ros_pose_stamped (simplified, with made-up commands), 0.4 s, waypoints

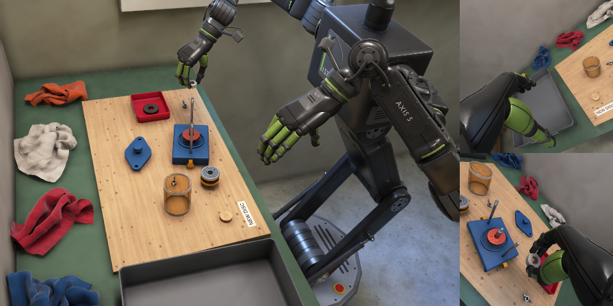R 442 -221 192, 2 1 -100, 95 32 2, 21, tips 15 29 124, 23 64 125, 6 66 125, -10 42 57, -22 41 52. L 401 302 372, 0 0 -100, -100 0 0, 96, tips 15 12 123, 21 -106 124, 4 -106 125, -13 -107 122, -28 -104 102. Base. Camera 778 849 926, -31 -67 -67, -94 34 9
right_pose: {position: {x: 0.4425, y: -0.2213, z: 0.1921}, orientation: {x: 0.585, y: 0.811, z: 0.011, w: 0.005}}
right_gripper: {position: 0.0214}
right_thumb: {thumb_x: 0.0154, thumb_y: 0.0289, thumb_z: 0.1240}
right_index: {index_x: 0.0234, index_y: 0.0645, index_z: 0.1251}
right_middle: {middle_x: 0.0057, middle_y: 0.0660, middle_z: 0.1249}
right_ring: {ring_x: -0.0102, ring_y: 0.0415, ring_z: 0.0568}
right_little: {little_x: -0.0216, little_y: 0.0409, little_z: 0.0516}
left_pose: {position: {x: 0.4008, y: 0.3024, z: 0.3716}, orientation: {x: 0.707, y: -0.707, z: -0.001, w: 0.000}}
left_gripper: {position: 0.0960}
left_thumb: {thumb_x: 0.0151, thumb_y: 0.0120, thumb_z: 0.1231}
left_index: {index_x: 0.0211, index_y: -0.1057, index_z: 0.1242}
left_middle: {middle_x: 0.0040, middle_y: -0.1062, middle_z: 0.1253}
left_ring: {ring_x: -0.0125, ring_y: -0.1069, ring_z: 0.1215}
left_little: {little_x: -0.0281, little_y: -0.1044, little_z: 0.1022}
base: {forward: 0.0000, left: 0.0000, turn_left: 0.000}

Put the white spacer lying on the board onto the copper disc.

right_pose: {position: {x: 0.4584, y: -0.1655, z: 0.2002}, orientation: {x: 0.585, y: 0.811, z: 0.011, w: 0.004}}
right_gripper: {position: 0.0065}
right_thumb: {thumb_x: 0.0164, thumb_y: 0.0396, thumb_z: 0.1213}
right_index: {index_x: 0.0225, index_y: 0.0594, index_z: 0.1240}
right_middle: {middle_x: 0.0055, middle_y: 0.0601, middle_z: 0.1230}
right_ring: {ring_x: -0.0102, ring_y: 0.0437, ring_z: 0.0556}
right_little: {little_x: -0.0214, little_y: 0.0412, little_z: 0.0511}
left_pose: {position: {x: 0.4006, y: 0.3022, z: 0.3717}, orientation: {x: 0.707, y: -0.707, z: -0.001, w: 0.000}}
base: {forward: -0.0002, left: 0.0001, turn_left: 0.000}
